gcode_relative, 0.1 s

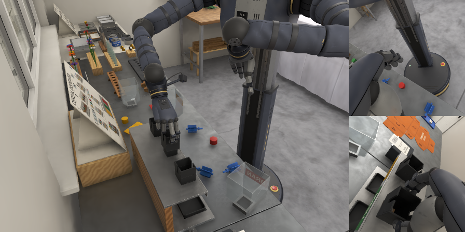R 592 -38 234, 8 2 -100, 49 87 5, 47, tips 15 16 124, 23 77 125, 7 77 125, -10 43 56, -22 42 51. L 397 153 405, -2 25 -97, 89 45 10, 96, tips 15 24 117, 21 -117 117, 4 -118 119, -12 -118 115, -28 -115 94. Base. Camera 1151 461 819, -63 -54 -56, -62 78 -5

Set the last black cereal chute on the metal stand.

T1 G91 G1 X1.6 Y0.6 Z-1.7 A-0.2 B1.0 C0.0 S31.9
